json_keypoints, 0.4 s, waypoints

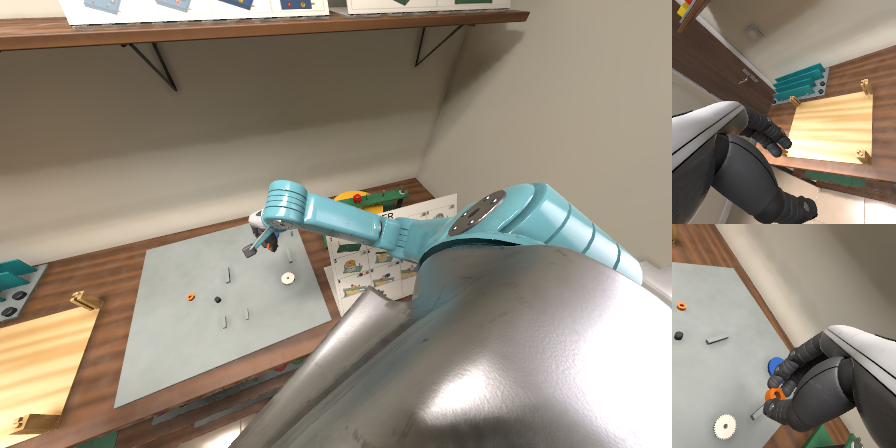R 428 -207 248, 0 1 -100, 99 -10 0, 11, tips 15 34 124, 24 58 125, 6 61 125. L 412 401 463, 0 0 -100, -97 -26 0, 60, tips 15 -9 125, 23 -84 126, 7 -85 126. Base. Head -49 48. Camera 74 -59 704, 45 -51 -74, -75 -66 0
{"right": {"points": [428.2, -207.7, 368.2, 412.6, -205.3, 248.2, 443.2, -208.4, 248.1], "thumb": [15.0, 33.5, 124.0], "index": [23.9, 57.9, 125.3], "middle": [6.3, 60.8, 124.8]}, "left": {"points": [412.0, 401.3, 583.4, 373.2, 390.9, 463.4, 450.6, 411.5, 463.4], "thumb": [15.1, -9.1, 124.5], "index": [23.4, -83.8, 125.5], "middle": [6.5, -84.6, 125.6]}, "base": [0.0, 0.0, 0.000], "head": [-0.847, 0.831]}

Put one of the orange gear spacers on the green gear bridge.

{"right": {"points": [453.5, -352.0, 359.8, 443.7, -349.0, 239.8, 463.0, -354.0, 239.8], "thumb": [16.6, 47.0, 119.9], "index": [22.2, 50.1, 122.5], "middle": [6.0, 53.8, 121.9]}, "left": {"points": [411.7, 401.2, 583.4, 372.9, 390.8, 463.5, 450.4, 411.5, 463.4], "thumb": [15.2, -9.1, 124.5], "index": [23.4, -83.5, 125.5], "middle": [6.6, -84.8, 125.6]}}
